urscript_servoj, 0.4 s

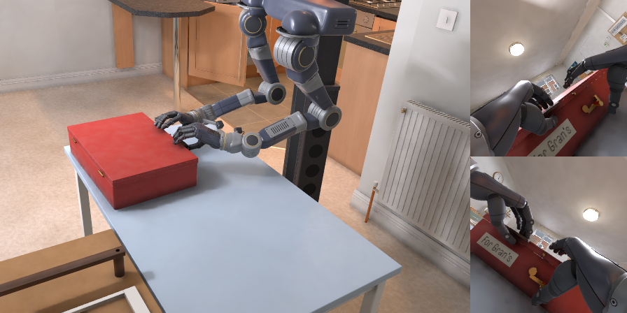R joints 16 -17 -26 89 120 -36 -130, 439 26 75, 67 55 -50, 38 32 87, 96, tips 15 -12 123, 21 106 124, 4 106 125, -13 107 122, -28 105 102. L joints 20 -33 -8 106 116 -37 -125, 413 126 98, 79 -26 -55, -52 18 -83, 23, tips 15 -28 124, 21 -66 126, 4 -67 125, -12 -66 121, -27 -68 109. Torso joints 585. Base. Camera 639 1438 776, -27 -84 -48, -96 27 6
servoj([0.2810, -0.2941, -0.4578, 1.5558, 2.0881, -0.6312, -2.2696]) # right
rq_move(0) # right
set_thumb([0.015, -0.012, 0.123]) # right
set_index([0.021, 0.106, 0.124]) # right
set_middle([0.004, 0.106, 0.125]) # right
set_ring([-0.013, 0.107, 0.122]) # right
set_little([-0.028, 0.105, 0.102]) # right
servoj([0.3568, -0.5826, -0.1395, 1.8537, 2.0328, -0.6372, -2.1850]) # left
rq_move(194) # left
set_thumb([0.015, -0.028, 0.124]) # left
set_index([0.021, -0.066, 0.126]) # left
set_middle([0.004, -0.067, 0.125]) # left
set_ring([-0.012, -0.066, 0.121]) # left
set_little([-0.027, -0.068, 0.109]) # left
set_torso([0.585])
set_base([0.000, 0.000, 0.0000])

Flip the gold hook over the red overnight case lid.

servoj([0.2925, -0.2473, -0.5049, 1.5228, 2.1209, -0.5943, -2.2855]) # right
set_little([-0.028, 0.104, 0.102]) # right
servoj([0.3572, -0.5796, -0.1402, 1.8480, 2.0315, -0.6355, -2.1852]) # left
rq_move(199) # left
set_index([0.021, -0.064, 0.126]) # left
set_middle([0.004, -0.065, 0.126]) # left
set_base([0.000, 0.000, 0.0001])
